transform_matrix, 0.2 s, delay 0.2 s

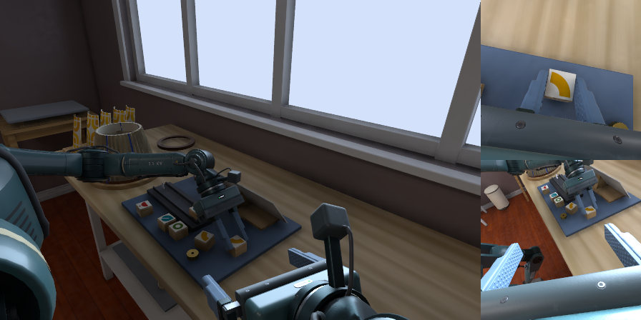R 332 -307 224, 27 88 -40, 95 -31 -2, 110. L 500 -80 41, -3 -67 -74, -100 4 0, 35. Base. Camera 128 -500 502, 62 67 -41, 74 -68 0
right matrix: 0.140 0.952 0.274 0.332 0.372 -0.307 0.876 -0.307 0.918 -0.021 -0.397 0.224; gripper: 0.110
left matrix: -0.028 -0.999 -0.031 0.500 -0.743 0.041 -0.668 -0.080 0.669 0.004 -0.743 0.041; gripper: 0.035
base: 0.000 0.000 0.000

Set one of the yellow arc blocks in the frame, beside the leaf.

left matrix: -0.027 -0.999 -0.031 0.500 -0.743 0.041 -0.668 -0.080 0.669 0.005 -0.743 0.052; gripper: 0.000
